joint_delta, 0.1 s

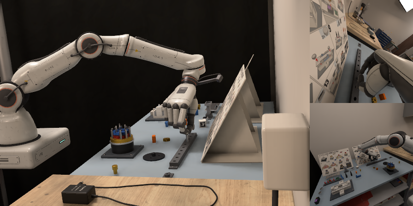R joints -22 57 55 -74 119 92, 704 106 43, -2 -11 -99, -26 -96 12, 0, tips 25 54 154, 27 77 156, 9 62 99, -14 57 89, -30 56 80. Torso joints 506. Base. Camera 948 -1182 424, -26 95 -19, 96 25 -9

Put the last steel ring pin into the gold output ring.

R501496496493510489500t500504498i501495498m500500496r500501496l501501498 B500500500
